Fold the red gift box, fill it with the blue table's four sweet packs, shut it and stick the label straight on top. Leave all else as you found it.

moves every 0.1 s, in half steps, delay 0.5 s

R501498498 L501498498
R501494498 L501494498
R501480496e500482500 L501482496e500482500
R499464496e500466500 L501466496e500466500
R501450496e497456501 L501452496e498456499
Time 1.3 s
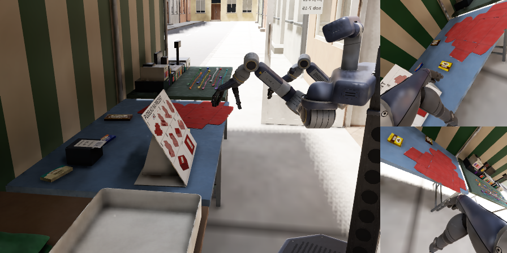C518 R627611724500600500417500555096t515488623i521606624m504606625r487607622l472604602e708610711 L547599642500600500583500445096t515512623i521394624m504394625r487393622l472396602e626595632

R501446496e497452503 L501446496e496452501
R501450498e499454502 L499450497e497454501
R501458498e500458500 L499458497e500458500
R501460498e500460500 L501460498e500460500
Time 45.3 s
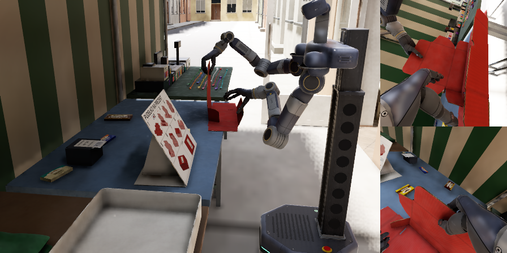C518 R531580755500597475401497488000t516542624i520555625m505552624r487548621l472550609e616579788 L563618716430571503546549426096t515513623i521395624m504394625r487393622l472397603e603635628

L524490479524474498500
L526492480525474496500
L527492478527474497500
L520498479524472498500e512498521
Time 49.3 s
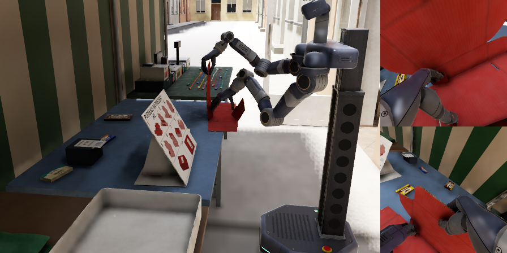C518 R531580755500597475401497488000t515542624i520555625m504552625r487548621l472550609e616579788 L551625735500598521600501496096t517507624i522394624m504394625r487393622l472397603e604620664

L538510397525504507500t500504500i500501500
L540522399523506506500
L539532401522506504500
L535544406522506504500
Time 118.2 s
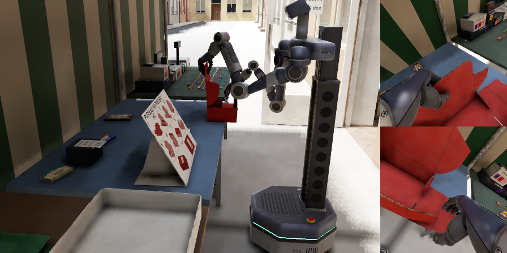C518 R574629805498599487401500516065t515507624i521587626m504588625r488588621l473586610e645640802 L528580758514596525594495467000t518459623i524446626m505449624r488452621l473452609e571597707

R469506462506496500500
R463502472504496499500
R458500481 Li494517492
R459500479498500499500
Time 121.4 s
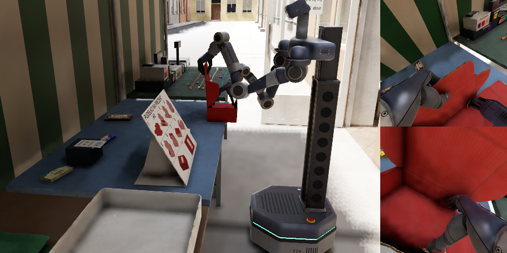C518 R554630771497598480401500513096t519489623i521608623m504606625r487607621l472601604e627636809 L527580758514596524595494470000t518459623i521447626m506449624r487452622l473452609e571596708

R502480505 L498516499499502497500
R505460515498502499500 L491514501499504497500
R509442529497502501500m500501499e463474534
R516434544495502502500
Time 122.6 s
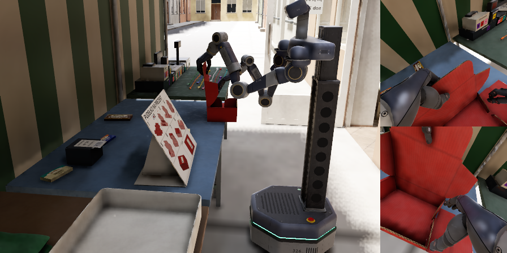C518 R564616791491594466401495513096t515489623i521604625m504607625r487607621l472602604e634636813 L526580758514596524595494469000t518459623i521446626m503450624r487452622l473452609e570596707

R550558575482494509500
R548560574483494507500
R546562574485492507500 Lt492472485i498520490m500508495r501502500
R543566566485494507500
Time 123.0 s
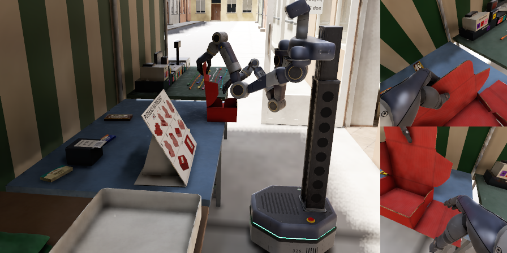C518 R576623810486586450401490510096t515488623i521604625m504606626r487607621l472602604e645641800 L526580758514596524595494469000t518459623i521446626m504449624r487452622l473452609e571596707

R527576533490496505500 Lm501507496
R508584496 Li498519491m501506498
R494566470
R487540457 Li498520490m501507496r500502499
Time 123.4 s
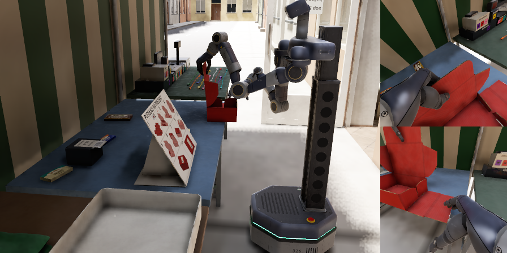C518 R587636826483577438402484507096t515488623i521604625m504606626r487607621l472602604e647641798 L526580758514596524595494469000t518459623i521446626m504449624r487452622l473452609e570596707

R489524458 Lt493473486i500522489m502507496
R491514465
R494506481500500500500 Lt492473486i498520490m501508496
R500502494 Li499521490m500509496
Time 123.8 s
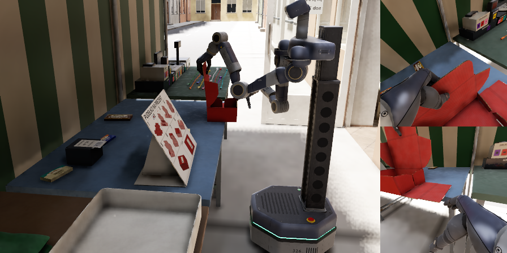C518 R589652827483573434402482506096t515488623i521604625m504606626r487607621l472602604e647642793 L526580758514596524595494469000t517458623i519446626m503449624r488452623l473452609e570596707

hold
hold
Lm501507496
hold
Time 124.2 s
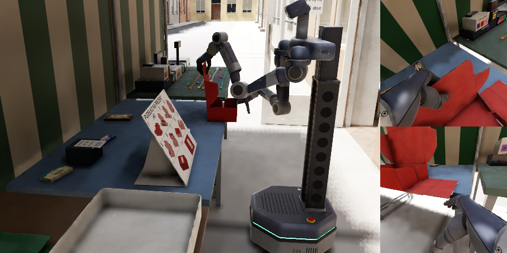C518 R587656821483573434402482506096t515488623i521604625m504606626r487607621l472602604e648642786 L526580758514596524595494469000t517458623i521446626m505449624r487452622l473452609e570596707

R500488500500498500500t500508501i500492500m500492499r500491500l500492504 L508514496500500500500
R499470504500496500500t500511501i500489500m500488499r500488500l500489505 L518514496499498504500
R498450506503494499500t500513501i500488500m500488500r500488500l500489504 L520514497499496504500
R497436508504492499500t500512500i500489500m500487500r500488500l500491502
R494428504506486502500t500511500i500494500m500488500r500488500e501496558 L505516498
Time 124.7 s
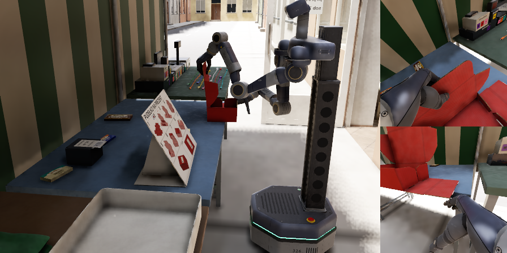C518 R587656821483573434402482506096t515488623i521604625m504606626r487607621l472602604e648642786 L526580758514596524595494469000t517458623i521446626m503449624r487452622l473452609e570596707

R489424500508480501500t500504500i500495500m500495500r500495500e499490570
R485426495512474502500i501500500r500496500l500499500e493486574
R479428488513470505500t500507500i500496500m500499500e488480576
R478434484513468507500t501518499i500491500m500495500e492476578
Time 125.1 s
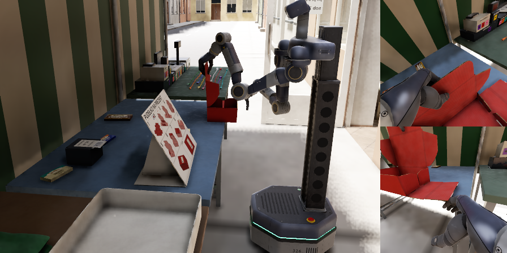C518 R587647822486575435402483501071t515503625i521589625m504591625r487592622l472588609e647642792 L528580758510596525596497471000t517458623i521446626m504449624r487451623l473452609e571598707

R478442479514468507500t502528495i500486498m500491499e497472575
R474450476514468509500t500495500i501503500m500500501e500468572
R474454472513468511500i501510500m500503500e499464570
R471460462512468513500i501513501e495462564
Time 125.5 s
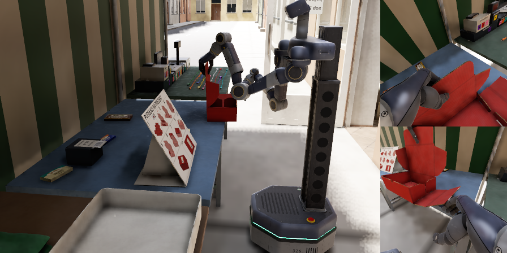C518 R584629821498581441404482478056t515512625i521582625m504584625r488584622l472585609e646639808 L528580758510596525596497470000t517458623i521446626m504449624r487451623l473452609e571598707

R467464450512468515500i500508500m500501500e490462558
R462466444511468517500e483458555
R461466442509470516500i500502500e467460546
R464468441509470516500e453466532
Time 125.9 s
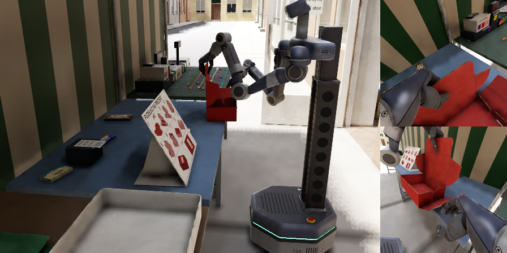C518 R578619816506587451414479453053t515514624i521582625m504582625r488583622l472585609e645631825 L528580758510596525596497471000t517458623i521446626m504449624r487451623l473452609e571598707

R464472441511470517500i501500500 Lt491474486r501503498
R466482441514470515500i500499500
R470492441514470514500
R473502439516470514500
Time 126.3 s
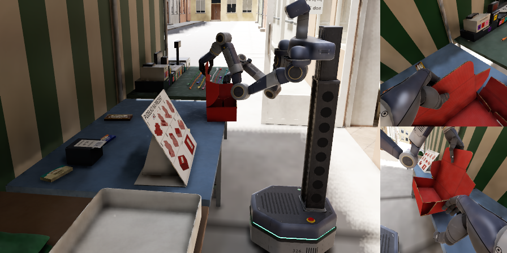C518 R571612807507591459429476434058t515511625i521586625m504583625r488583622l472585609e641622837 L528580758510596525596497470000t517458623i521446626m504449624r487451623l473452609e571598707

R473506439518472515500i500500499
R475514445521474512500i500500499
R477528450525476509500i500502500
R483540458528480506500i500504501e461478497
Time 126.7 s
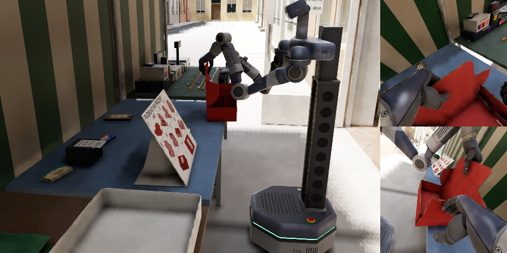C518 R563608794505595470449476417058t515511625i521584625m504583625r488583622l472585609e628616841 L528580758510596525596497470000t517458623i521446626m504449624r488451622l473452609e571598707

R489552471531484502500
R492554487529486502500
R494548498523490500500
R499534504516496497500i500499500
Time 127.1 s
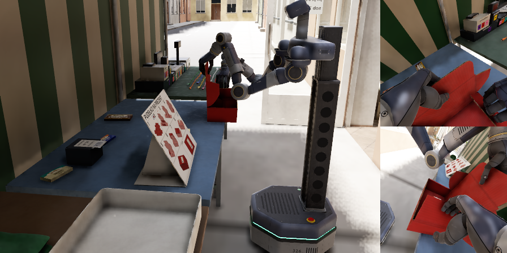C518 R558612783502599486470488406056t515511625i521581624m504583625r488583622l472585609e617611839 L528580758510596525596497471000t517458623i521446626m504449624r488451622l473452609e571598707

R501516503
R502504501502500501500m500501500
hold
hold
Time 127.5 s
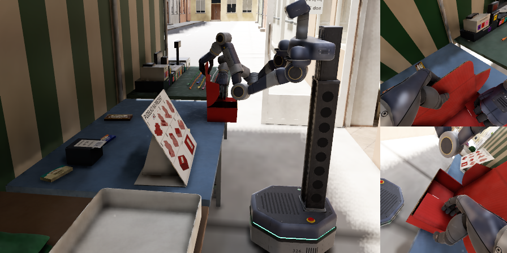C518 R555623780501600507480507402058t515511625i521584625m504583625r488583622l472585609e611608839 L528580758510596525596497470000t517458623i521446626m504449624r488451622l473452609e571598707

R501512503498496499500t500505500i500495500m500496501r500495500l500495500
R501522504496492501500
R502526507494492500500i500495500m500495501r500495500l500495500
R503526510494492500500t500504500i500495500m500501500r500495500l500495500 Lr500502499
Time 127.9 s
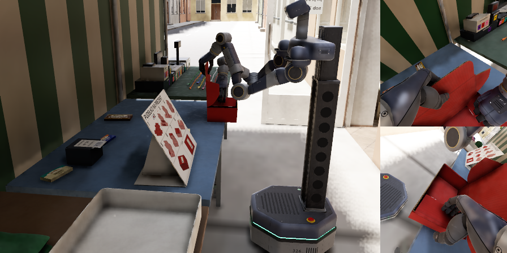C518 R556625781501599510481510402057t515511625i521583625m504583625r488583622l472585609e611609838 L528580758510596525596497470000t517458623i521446626m504449624r488451622l473452609e571598707

R502524511494496500500t500504500i500495500m500501500r500495500l500495500
R500522511492498499500t500504500i500501500r500495500l500495500
R501520509492500499500t500504500i500502500r500495500l500495500
R502518507496500501500t500504500i500501500r500501500l500495500
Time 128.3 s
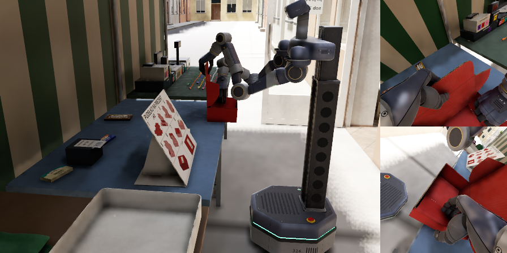C518 R555628782500600507485507401049t515515625i521578625m504579625r488578622l473580609e614611838 L528580758510596525596497470000t517458623i521446626m504449624r488451622l473452609e571598707

R501514504497500501500t500504500r500501500l500495500
R499510502t499505500l500495500
Rt499505500l499500500
Rt500505500l500501500
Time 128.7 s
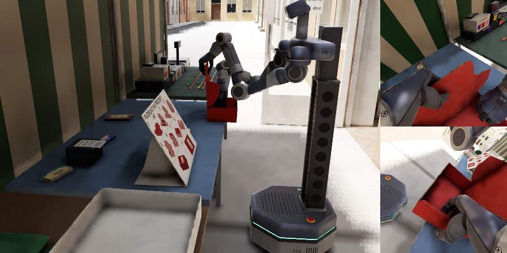C518 R556633784500600501488501401044t515520625i521578625m504580625r487573622l473573609e617615837 L528580758510596525596497471000t517458623i521446626m504449624r487451622l473452609e571598707

R502502501t500505500
Rt500504500
Rt500504500
R500500500t500504500
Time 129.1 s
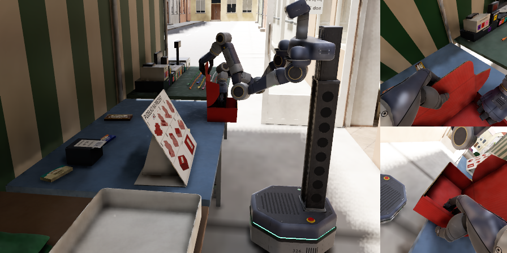C518 R556635784499600500488500401038t515525625i521578625m504580625r487575622l473569609e619616837 L528580758510596525596497471000t517458623i521446626m504449624r487451622l473452609e571598707

Rt500504500
Rt500504500
Rt500504500
Rt500504500
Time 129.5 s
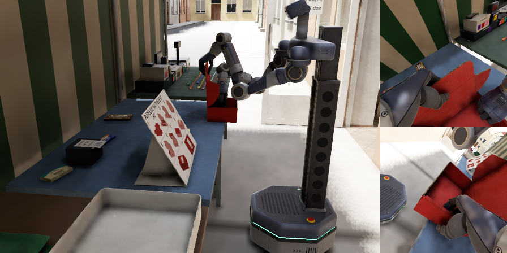C518 R556635784500600500488500401033t515531625i521578625m504580625r487575622l473571609e619616837 L528580758510596525596497471000t517458623i521446626m504449624r487451622l473452609e571598707

Rt500504500
Rt500505498i500496500m500498500l500504500
Rt502517492i500489498m500494499r500497500
Rt503528486i499483497m500491498r500495499
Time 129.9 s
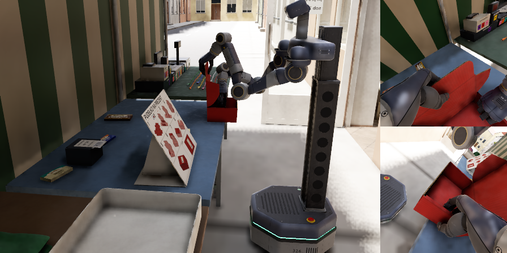C518 R556635784500600500488500401028t515536625i521578626m504580625r487576622l473571609e619616837 L528580758510596525596497471000t517458623i521446626m504449624r487451622l473452609e571598707

Rt504529485i499483496m500492498r500494499
Ri499483496l500498500
hold
Rt504529486r501495499
hold
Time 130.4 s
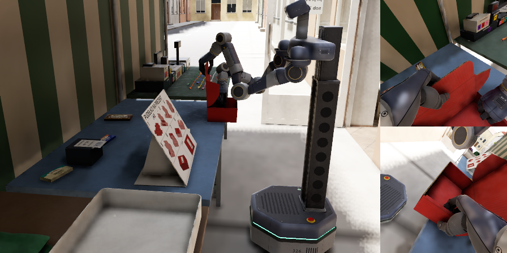C518 R556635785500600500488500401022t516539624i521576625m504577625r487575622l473574609e619616837 L528580758510596525596497471000t517458623i521446626m504449624r487451622l473452609e571598707

Rl500501500
R501498498491500501500e510502501
R501498503482500502500
R501498503478502503500
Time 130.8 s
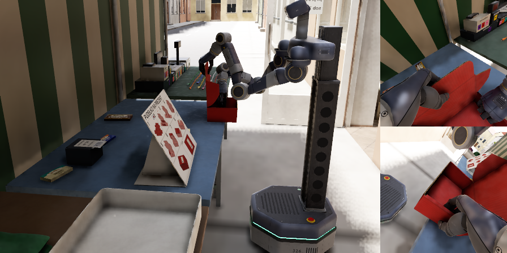C518 R556635785500600500488500401020t515540623i521574625m504575625r487574621l473573609e619616837 L528580758510596525596497471000t517458623i521446626m504449624r487451622l473452609e571598707

R502498501480502502500t503526487r500494499l500499500
R501498498489500502500t503524487i500485496
Rr500494499
Rt503521489r500494499
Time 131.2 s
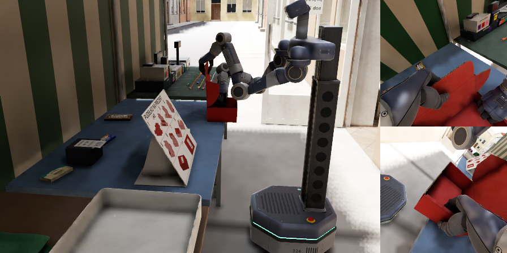C518 R556635785499600496488496401018t515541623i521574625m504575625r488574621l473574609e621617837 L528580758511596525596497471000t517458623i521446626m504449624r487451622l473452609e571598707

Rl500501500
Ri499487497r500496499
Rr500497499
Rl500499500
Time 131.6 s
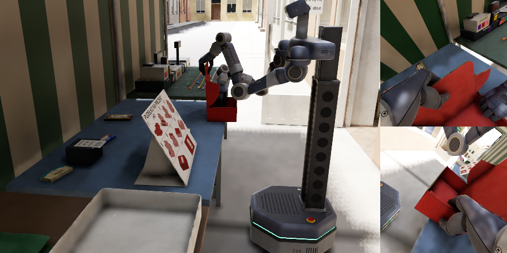C518 R556635786498599485488485402011t515545622i521571624m504572624r488572621l473573609e624619835 L528580758510596525596497471000t517458623i521446626m504448624r487451622l473452609e571598707

R498498493 L501514498
R485498495500500500500t503522489i500486496m500496499r501494499 L491510501
R467496497503500499500l500499500 L478504503t492474487m501507497
R446498502506502500500 L456504506
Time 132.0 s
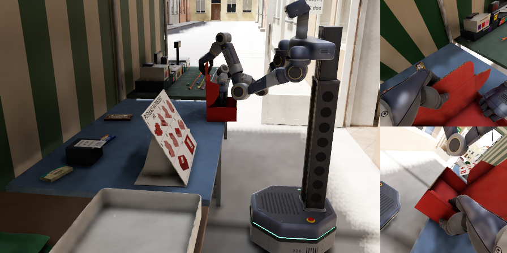C518 R556635786498599485488485402010t515546622i521570624m504571624r487570621l473573609e624619835 L528580758510596525596497471000t517458623i521446626m504448624r487451622l473452609e571598707

R432498506508502501500t501520490i499486496r500495499l500498500 L437506510l502500500
R425498508509500499500r500495499 L428506511m501508496l501500500
R423498509509500499500i499486496m500497499e432450495 L426506512
R432498506508500501500t501521490r500495499l500499500e443456493 L435506511
R448498503508502501500l500499500e457468489 L451506506
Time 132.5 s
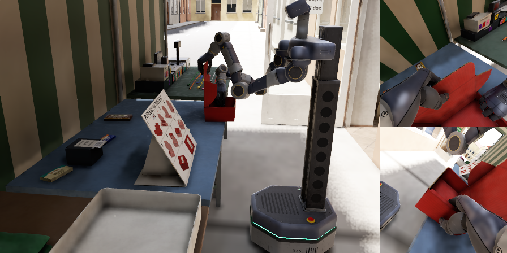C518 R551635786499599487488487402007t516547621i521569624m504570623r488569621l473572609e618616836 L525580758511596524596496471000t516459623i521447625m504448624r487450622l473452609e570595707

R472498501i499485496r500495499 L476506502
Rt501521489i499485496m501496500r500495499l500499500 L494506500
R501496498499500502500
Ri500485496l500499500
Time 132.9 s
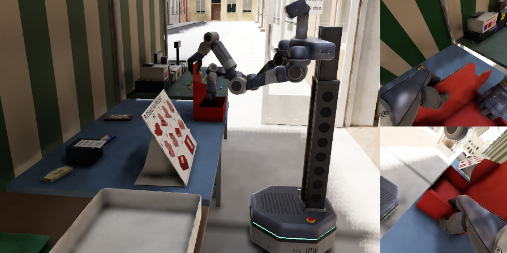C518 R535635789500600493488493401007t516547622i521569624m504569623r488568621l473571609e604606835 L509580761512596524595496470000t516459623i521447625m504448624r487450622l474452609e567587708

Rt501516492i500489497 L502506501500502500500
Rt500506498i500496499m500499500r500499500 L504506501501508504500
Rt500499500i499501500m500501500r500501500l500501500 L504508499502514507500
R503488499502502501500t500498500i500502500m500503500r500503500l500503500 L504508499501510504500
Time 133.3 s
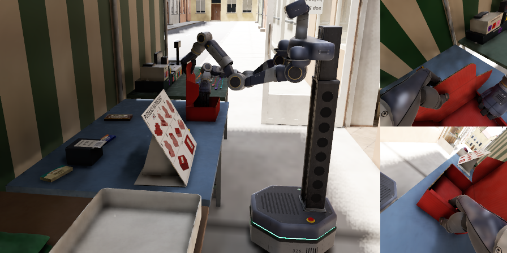C518 R530635789500600496488496401004t516549622i520567624m504568624r487566621l473570609e601604834 L503580761511596524595496470000t516459624i521447625m504448624r487450622l474452609e567585708

R503476499503504499500t500498500i500503500m500504500r500504500l500505500
R503464499503504499500t500497499i500504500m500505500r500505500l500505500
R501458496504504499500t499481501i500508500m500507500r500506500l500506500
R501454496504506499500t499480502i500506501m500504501r500503500l499502500
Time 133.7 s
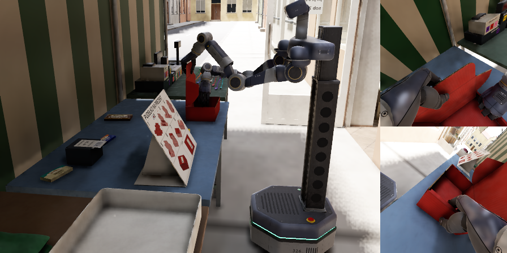C518 R530635789499600495488495401007t516546623i520569625m505568624r487567621l473570609e601604834 L503580762509597524594500465000t516459624i521447626m504449624r487451622l474452609e567586707

R503454499504508499500t499484502i500502501m500500501r500499500l499498500
R507458505t500492501i500497501m499496501
R511466510503504499500i500495500m499496500e502482513
R511486510t500498500i500495500m500497500
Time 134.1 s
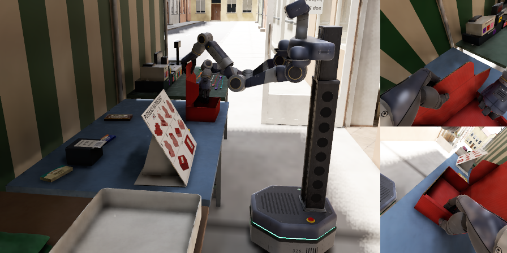C518 R530627789500600498484498401026t515535623i521576625m505576624r487574621l473576609e600602835 L504580762509597524593500464000t516459624i521447626m504449624r487451622l474452609e567586707

R510506508500500500500
R506516502t500499500i500499500
R503518499 Lt494473486l499500500
R502522501
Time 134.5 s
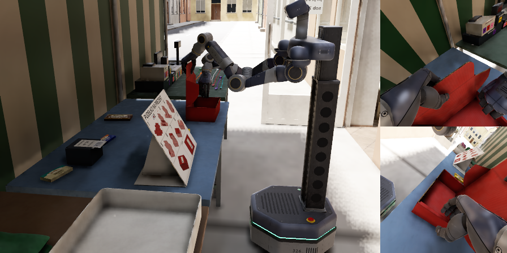C518 R531619790500600500480500402035t515524624i521574626m504573625r487572621l472574609e600598837 L504580762509597524593500464000t516459624i521447626m504449624r487451622l474452609e567586707

R501528503m500502502
R501528503i501502500
Rm500503503
Ri501503501m500504504 L498508499
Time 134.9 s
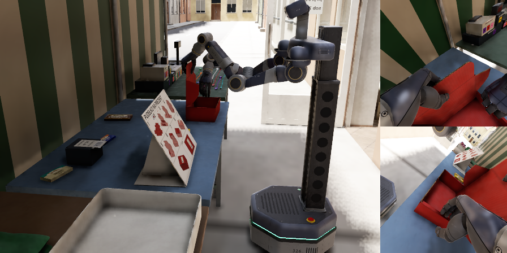C518 R532620791499600499480499402033t515522624i521570625m504570624r487572621l472574609e601599837 L504580762509597524593500464000t516459623i521447626m504449624r487451622l474452609e567586707

Ri500504501
R502522505t500495500i500509501m499510505r500505500l500505500 L498508499
R504502508i500508500m499512505 L494514500499500496500
R504482514504502495500i500503500m499513505 L489518500499500491500
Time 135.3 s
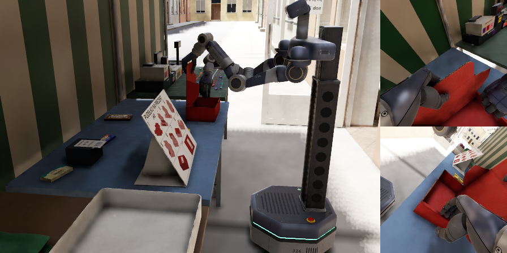C518 R532621791498600498481498402032t515522624i521569625m504569623r487572621l472574609e601600837 L504580761509597524593501464000t516459623i521447626m504449624r487451622l473452609e567586707

R505478523499514491500i500499500m500511504 L493518502
R504480535496526486500m500501500 L500518500
R507484541495532483500i500498500m500495498e515488518
R506488542493532483500
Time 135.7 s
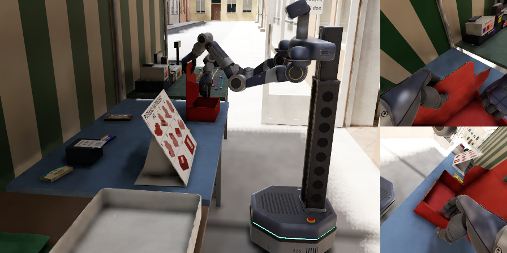C518 R532620791499600499481499402041t515519624i521578626m504572625r487576621l472578609e601599837 L503580762509596525593500464000t517459623i521447626m504449624r487451622l473452609e567586707

R504490542493532483500m500497498
R503488539493532485500
R499484538491532484500
R494484536488532485500
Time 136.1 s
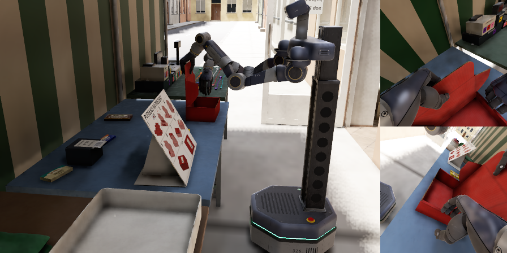C518 R534616800509599495462499408045t515517624i521576626m504578627r487577621l472579609e603597840 L502580762512596525593498464000t517459623i521447626m504449624r487451622l473452609e566584707

R485480531488532487500 Lr500501500
R480478527487532489500
R476478526487532489500
R474478525487532489500
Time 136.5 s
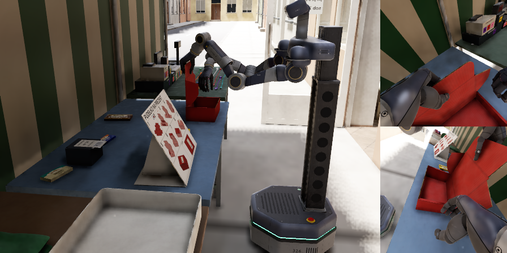C518 R534614807518597486442499418044t515517624i521576626m504577625r487577621l472579609e607597843 L502580762511596525593498464000t517459623i521447626m504449624r487451622l473452609e566584707

R475476523487532489500e498484506
R475476523486532491500e498484506
R474478525484532490500e497488503
R475478523484532490500
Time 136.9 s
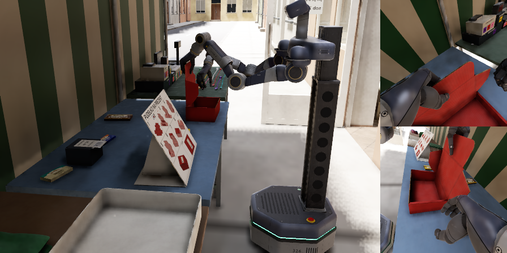C518 R530609813521593471424497435044t515517624i521576626m504577625r487577621l472579609e607595844 L502580762511596524593498464000t517459623i521447626m504449624r487451622l473452609e566584707

R470482519484532492500
R464488513486532493500
R458494506485532495500
R453498502482532498500
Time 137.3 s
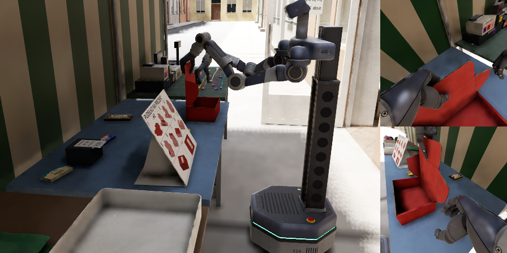C518 R524604818520587456410498456044t515517624i521576626m504577625r487577621l472579609e606592845 L502580762511596524593498464000t517459623i521447626m504449624r487451622l473452609e567584707

R449500499481532500500
R448502498481532500500
R448502497481532500500
R450502491484532498500e493510489 Lr500502499
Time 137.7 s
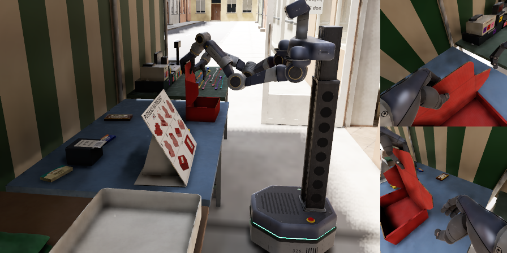C518 R516601821512580441402499479044t515517624i521576626m504577625r487577621l472579609e605591844 L502580762511596524593498464000t517459623i521447626m504449624r487451622l473452609e566584707

R457502466487526500500e496514488
R464502439489520500500e493520483
R478502429e493518483
R494502439e496514488
